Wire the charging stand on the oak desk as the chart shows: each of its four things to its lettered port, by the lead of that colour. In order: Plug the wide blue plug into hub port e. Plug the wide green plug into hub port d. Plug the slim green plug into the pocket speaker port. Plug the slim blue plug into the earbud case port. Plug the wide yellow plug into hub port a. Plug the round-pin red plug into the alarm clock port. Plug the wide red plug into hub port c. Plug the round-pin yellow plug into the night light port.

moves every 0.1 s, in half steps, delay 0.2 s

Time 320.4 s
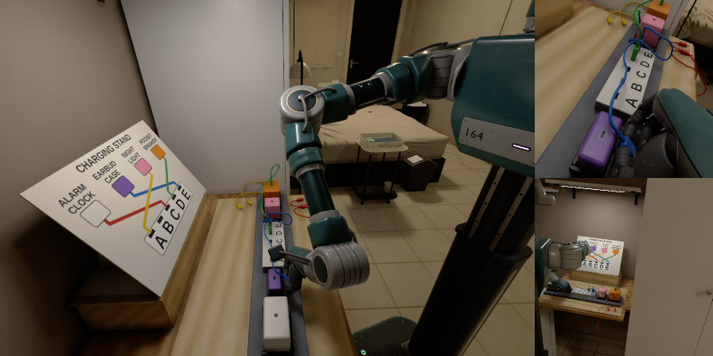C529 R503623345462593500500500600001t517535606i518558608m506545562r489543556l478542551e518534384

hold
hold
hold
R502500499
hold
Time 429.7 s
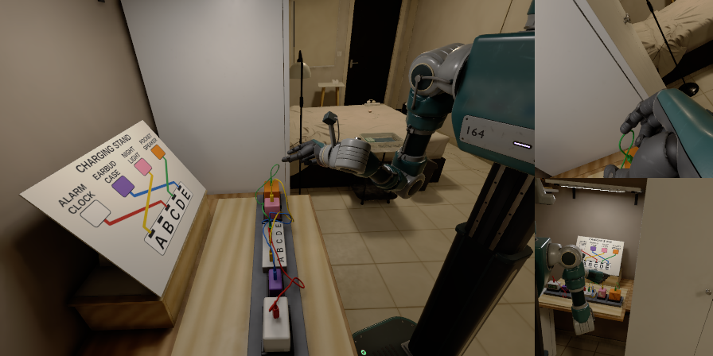C529 R512573420412536531534502594025t515519624i515575625m506543574r490540566l479539560e605600419

done
